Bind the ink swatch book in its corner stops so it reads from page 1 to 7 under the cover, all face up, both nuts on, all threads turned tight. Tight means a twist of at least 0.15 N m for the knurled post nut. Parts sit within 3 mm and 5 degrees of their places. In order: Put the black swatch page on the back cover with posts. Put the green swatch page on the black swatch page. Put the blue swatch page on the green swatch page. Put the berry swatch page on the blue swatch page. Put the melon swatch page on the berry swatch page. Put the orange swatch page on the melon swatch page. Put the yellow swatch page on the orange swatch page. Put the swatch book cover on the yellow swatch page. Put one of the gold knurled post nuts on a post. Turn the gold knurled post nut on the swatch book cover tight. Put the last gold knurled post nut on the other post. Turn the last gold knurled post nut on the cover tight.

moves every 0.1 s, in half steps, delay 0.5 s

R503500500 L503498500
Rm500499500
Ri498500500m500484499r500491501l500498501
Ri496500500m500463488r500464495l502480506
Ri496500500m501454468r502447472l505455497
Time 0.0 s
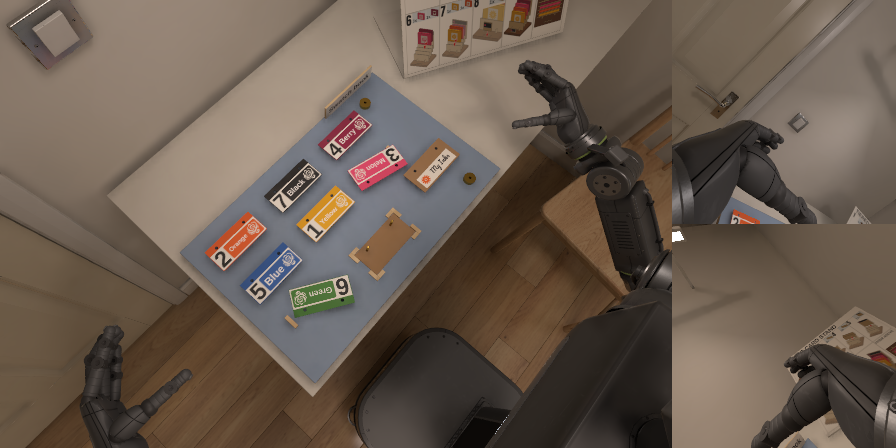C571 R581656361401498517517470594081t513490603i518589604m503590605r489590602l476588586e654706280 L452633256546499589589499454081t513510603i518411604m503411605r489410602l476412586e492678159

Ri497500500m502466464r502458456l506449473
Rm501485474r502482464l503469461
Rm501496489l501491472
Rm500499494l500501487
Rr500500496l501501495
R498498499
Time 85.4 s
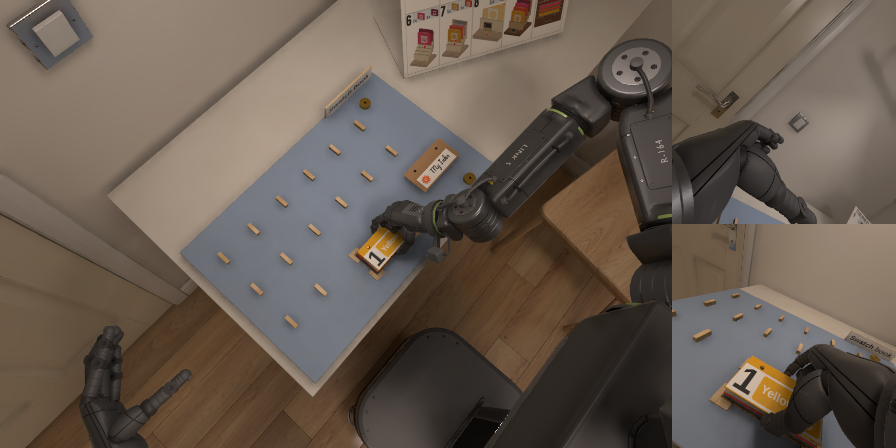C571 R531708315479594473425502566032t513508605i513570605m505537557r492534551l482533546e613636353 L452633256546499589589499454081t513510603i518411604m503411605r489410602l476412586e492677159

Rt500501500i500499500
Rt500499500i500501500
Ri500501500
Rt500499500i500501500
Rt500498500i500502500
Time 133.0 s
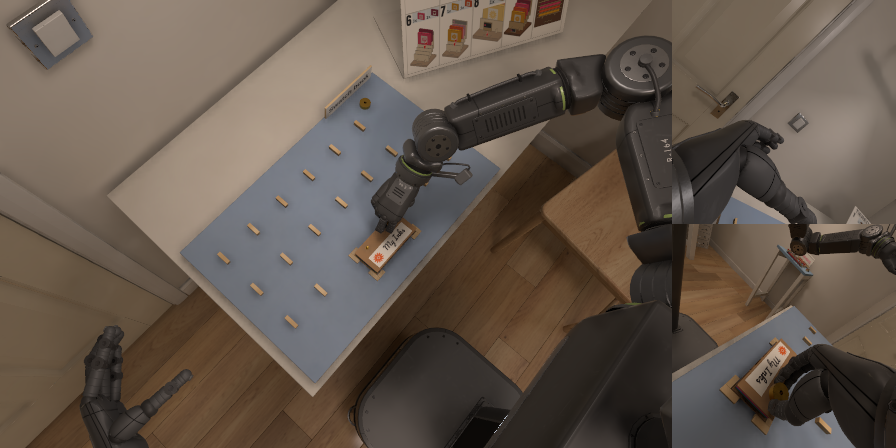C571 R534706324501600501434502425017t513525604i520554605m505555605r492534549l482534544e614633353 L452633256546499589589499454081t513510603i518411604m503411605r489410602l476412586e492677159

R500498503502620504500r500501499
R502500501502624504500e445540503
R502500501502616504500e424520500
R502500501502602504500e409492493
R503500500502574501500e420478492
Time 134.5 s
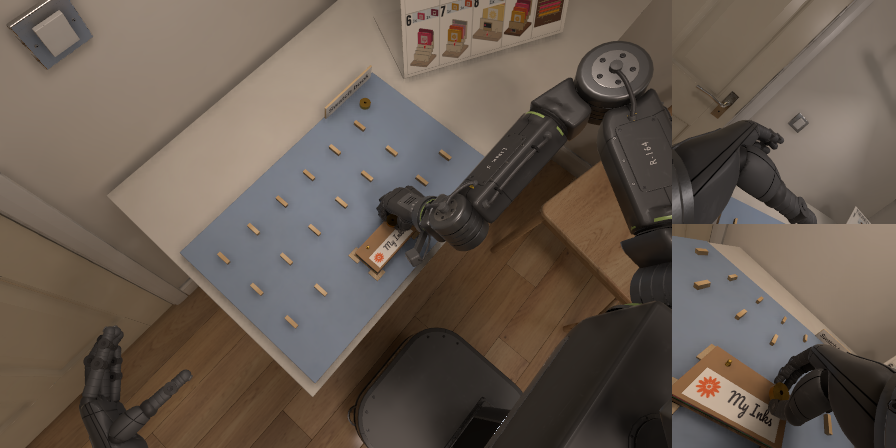C571 R534706324500600500435500576017t513525604i520553605m506555605r492536547l482535543e604636353 L452633256546499589589499454081t513510603i518411604m503411605r489410602l476412586e492677159

R503490502500400500500t500498500i500502500m500502500e580476504
R502492501500378500500t500494500i500505500m500505500r500500501l500500501e584482502
R500496503500370500500i500505500r500499503l500499503e564482499
R499494502499378502500i500504500
R497494500498390503500r500499505l500499504e502460494
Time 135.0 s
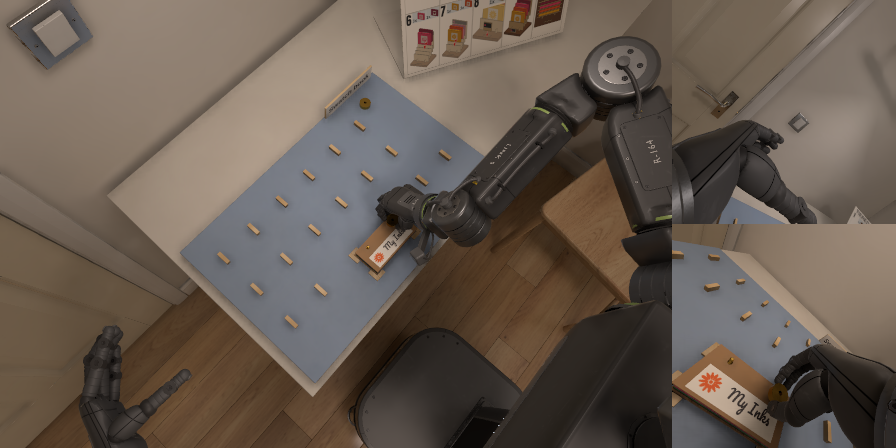C571 R534705324500600500427500568021t513522604i520555605m505557605r492536547l482535543e606634353 L451633256546499589589499454081t513510603i518411604m503411605r489410602l476412586e492677159

R494492501498400503500i500501500e491490498
R494494501499400504500l500500502e496536505
R498496499498396503500r500500502l500500501
R504498498498384503500l500500501
R505500496496374502500r500499502l501499502
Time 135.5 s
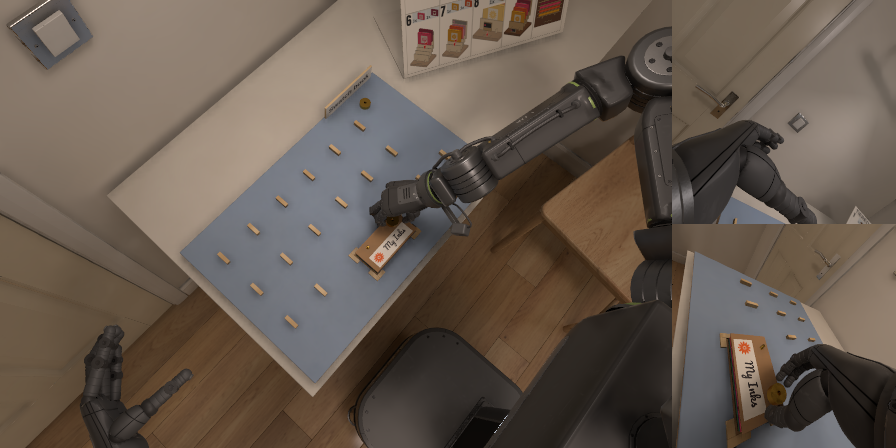C571 R534705324503600500400503492032t513517604i520561605m505562605r492535550l482534546e619629353 L452633256546499589589499454081t513510603i518411604m503411605r489410602l476412586e492677159

R505500496496368502500e421542498
R504502495497366500500t500501500e403522491
R502504497499384502500t500505500i500496500m500496500
R501508498499410502500e421504488
R503510500500444500500t500504500i500496500m500496500
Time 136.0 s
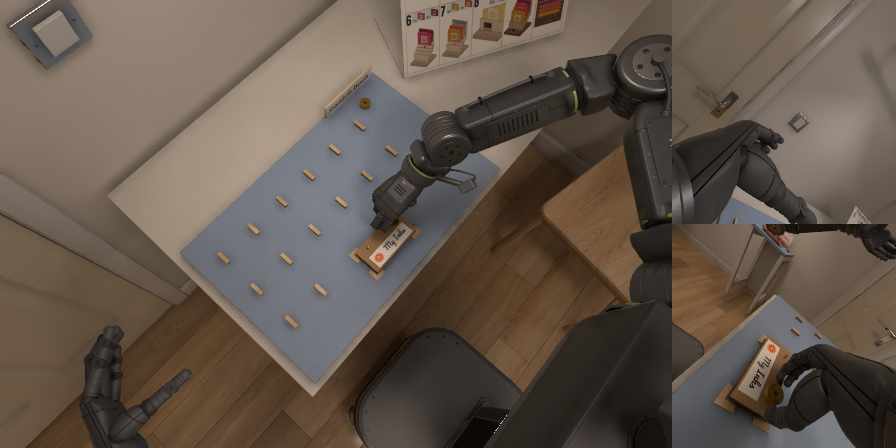C571 R534704325501600501431502427033t513516604i520561605m505562605r492534554l482533549e617634353 L452633256546499589589499454081t513510603i518411604m503411605r489410602l476412586e492677159

R504506501500472500500t500504500i500496500m500496500
Rt500501500i500496500m500496500
R503500500t500499500i500496500m500496500
Rt500505499i499499500m500499500
Rt501512497i499497499m500496498r500500498l500500498
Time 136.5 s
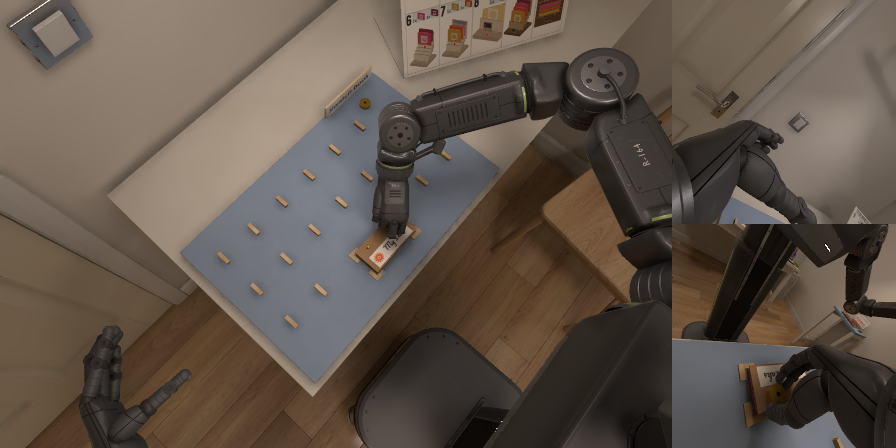C571 R534705324500600500505500400025t513520604i520558605m505558605r492533555l482532550e601639352 L451633256546499589589499454081t513510603i518411604m503411605r489410602l476412586e492677159

R502500501500508500500t501518495i499494498m500494497
R501498498500534500500t501516495m500493497r500500497l501500498
R501498498500564500500t501516495i499492497m499492497l501500498
R501498498502594501500t501515496i499492498r500500498e571488512 Le499500502
R501498498502610501500t501510497i499495499m500494498r500500498l500500498
R500496497500618500500t501511497r500500498l500500498
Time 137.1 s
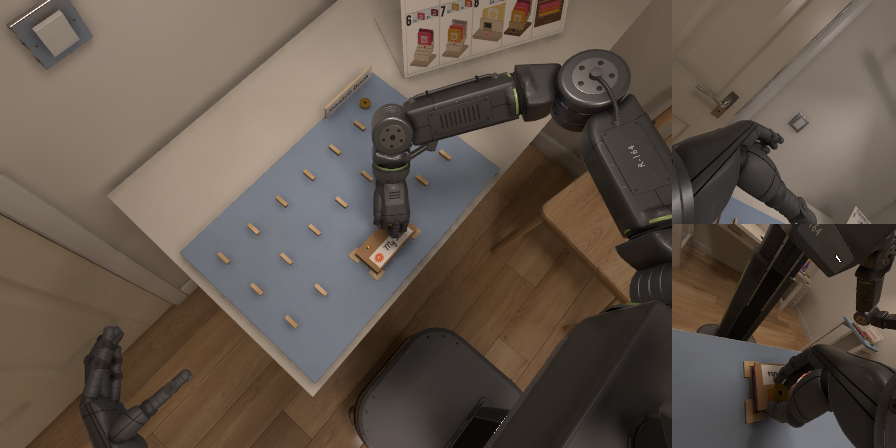C571 R534706324500600500513500401019t513523604i520554605m505555605r492533555l482532550e598639351 L452633256546499589589499454081t513510603i518411604m503411605r489410602l476412586e492677159

R498498499499620502500t501512497m500493498r500500498e569460502
R499498502499616502500t501514496i499494498r500500498l500501498
R499498502499612502500t502517495i499493498m499492497e540460498
R500498500499606502500r499501498
R501500498499604502500t501516495m500491496l500501499
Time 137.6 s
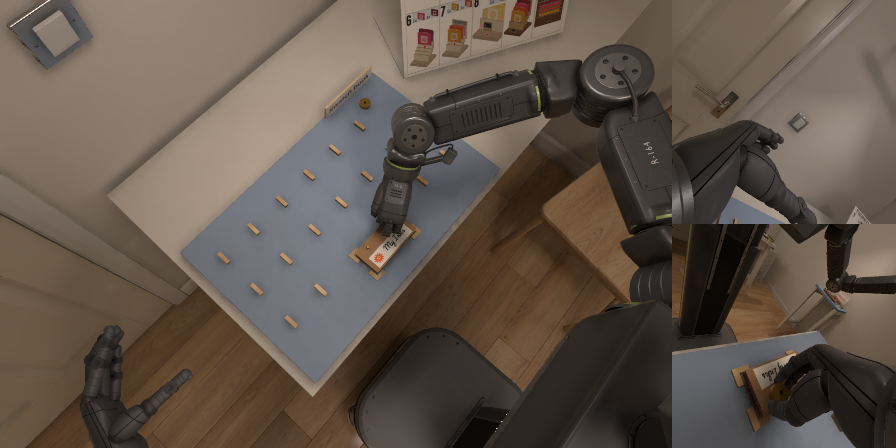C571 R534706324500600501469501405017t513524604i520554605m505554605r492533551l483532546e608638353 L452633256546499589589499454081t513510603i518411604m503411605r489410602l476412586e492677159

R503500500499606502500
R502500501500612503500
R502498501501620506500t502515495r500501499l500501499
R502498501502624504500
R502500501502618504500e429528501
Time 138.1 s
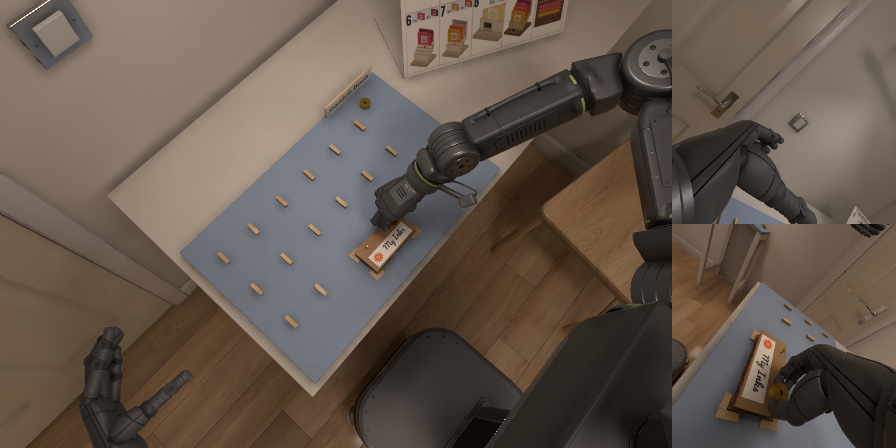C571 R534706324502600501410502457017t513525604i520554605m505555605r492533549l482533544e618630353 L452633256546499589589499454081t513510603i518411604m503411605r489410602l476412586e492677159

R502500501500604503500e412502496 Le499500502
R503500500502578501500t503516495r500502500e418480492
R503500500502546501500
hold
Rt502510497i499495498m499493498
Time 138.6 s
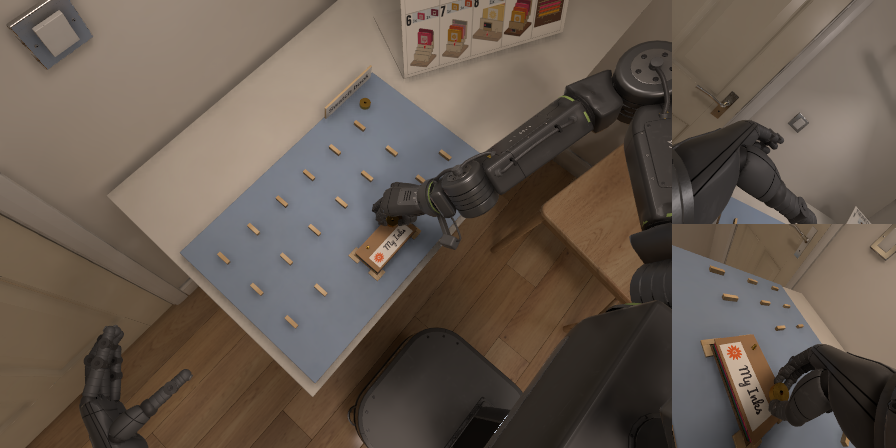C571 R534706324501600499406502533017t512525604i520553605m506555605r492535547l482535543e618638353 L452633256546499589589499454081t513510603i518411604m503411605r489410602l476412586e492677159

R503500500500502500500
Rt502511497
Rt502513496i499494498m500492497
Rt501508498i499496499m500495498
Rt500503500i500499500m500498500
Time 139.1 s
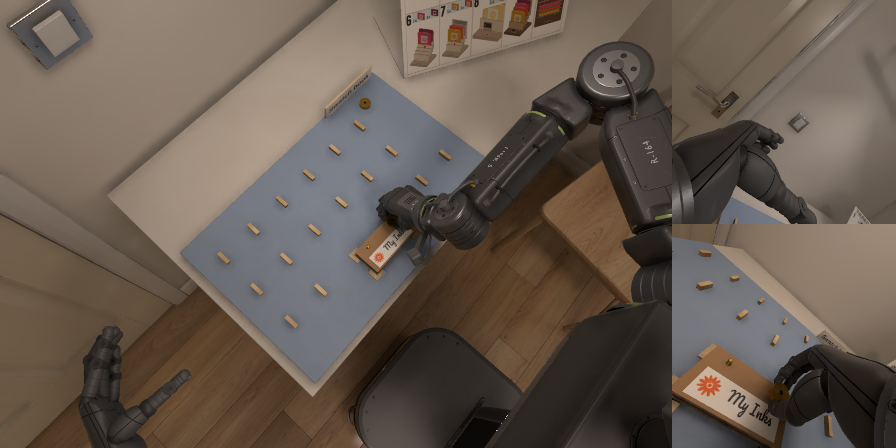C571 R534706324500600500434500575017t513525604i520553605m506555605r492537547l482535542e605637353 L451633256546499589589499454081t513510603i518411604m503411605r489410602l476412586e492677159

R503498500500498500500t500499500i500501500m500501500e496486499
R503492500500484500500t500499500i500501500m500501500
R502488501500464500500t500498500i500502500m500502500
R503488502500430500500t500498500i500502500m500502500
R502490501500400500500t500495500i500505500m500505500r500499501l500499501e576476503
R502494501500378500500i500505500r500500503l501498502e576470500
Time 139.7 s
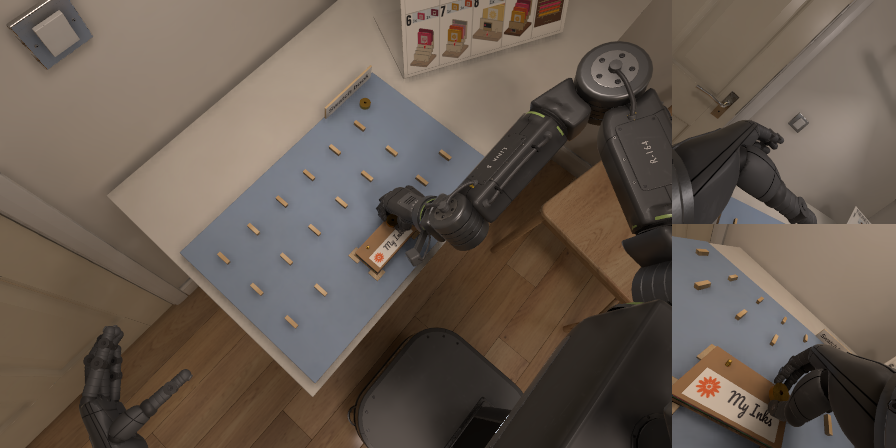C571 R534706324500600500435500576019t512523604i520554605m505555605r492537547l482535542e604637353 L451633256546499589589499454081t513510603i518411604m503411605r489410602l476412586e492677159

R500496503500370500500r500499504l500499503e560474498
R499494502499378502500i500502500m500502500r500497504l500499503
R497494500498392503500m500501500r500498504l500499505e504462495
R494492501499402504500r500499504e491488498
R494494501499404504500e495532504
